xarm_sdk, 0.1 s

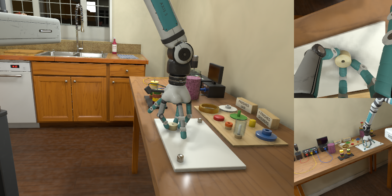R 570 253 32, 0 0 -100, 77 64 0, 32, tips 0 -24 147, 112 -36 129, 15 20 146, -14 19 147, -112 -36 129. Camera 624 -451 341, -21 93 -30, 97 23 5
arm.set_servo_cartesian([569.5, 253.1, 31.5, -179.9, -0.1, 129.9])
arm.set_gripper_position(174)
arm.move_thumb(0.0, -24.3, 146.6)
arm.move_index(112.4, -36.4, 129.5)
arm.move_middle(14.7, 19.8, 146.5)
arm.move_ring(-13.9, 19.1, 147.0)
arm.move_little(-112.4, -36.4, 129.3)

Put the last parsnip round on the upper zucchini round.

arm.set_servo_cartesian([569.6, 253.7, 33.3, -179.9, -0.1, 129.9])
arm.set_gripper_position(90)
arm.move_thumb(0.0, -23.3, 146.6)
arm.move_index(112.5, -36.1, 130.2)
arm.move_middle(13.7, 19.8, 146.5)
arm.move_ring(-12.9, 18.1, 147.0)
arm.move_little(-112.3, -36.7, 129.5)
